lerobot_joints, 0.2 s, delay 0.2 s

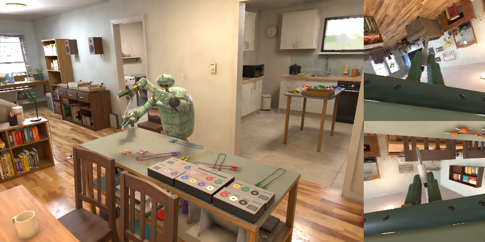R joints 67 15 -57 108 32 -64 44, 621 74 143, 74 61 -28, -66 73 -18, 13. L joints 130 44 -77 100 90 -77 31, 657 164 422, 87 -29 -40, 47 71 53, 12. Torso joints 189. Base. Camera 1310 2012 758, -53 -80 -28, -83 56 -3
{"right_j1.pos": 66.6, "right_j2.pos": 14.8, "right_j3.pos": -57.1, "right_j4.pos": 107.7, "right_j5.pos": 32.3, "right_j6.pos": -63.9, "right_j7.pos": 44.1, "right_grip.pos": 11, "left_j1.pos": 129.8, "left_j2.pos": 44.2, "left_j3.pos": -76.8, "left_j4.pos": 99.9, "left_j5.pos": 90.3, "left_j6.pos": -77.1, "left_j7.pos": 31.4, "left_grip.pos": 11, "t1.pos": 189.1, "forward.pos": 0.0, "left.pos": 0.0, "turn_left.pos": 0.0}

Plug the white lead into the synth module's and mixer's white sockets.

{"right_j1.pos": 66.6, "right_j2.pos": 14.8, "right_j3.pos": -57.1, "right_j4.pos": 107.7, "right_j5.pos": 32.2, "right_j6.pos": -63.9, "right_j7.pos": 44.2, "right_grip.pos": 0, "left_j1.pos": 124.0, "left_j2.pos": 51.4, "left_j3.pos": -79.5, "left_j4.pos": 108.2, "left_j5.pos": 91.6, "left_j6.pos": -78.6, "left_j7.pos": 45.6, "left_grip.pos": 0, "t1.pos": 189.1, "forward.pos": 0.2, "left.pos": -0.2, "turn_left.pos": 0.0}
